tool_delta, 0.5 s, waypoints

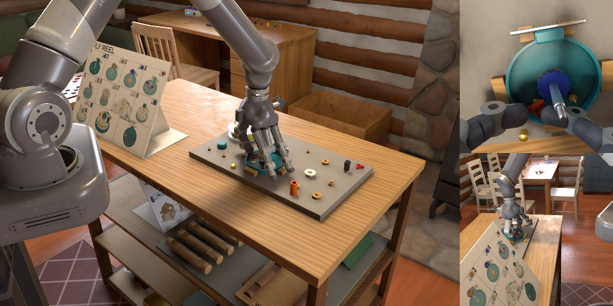R 54 580 953, -4 100 -3, 58 0 -82, 13, tips 0 -21 158, 30 117 164, 0 15 160, -30 116 164. Base. Camera 629, -1 51 86, 100 2 0

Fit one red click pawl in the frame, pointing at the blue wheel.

R500500508500499499496t500501499i500503498m500498499r500500499 B500500500
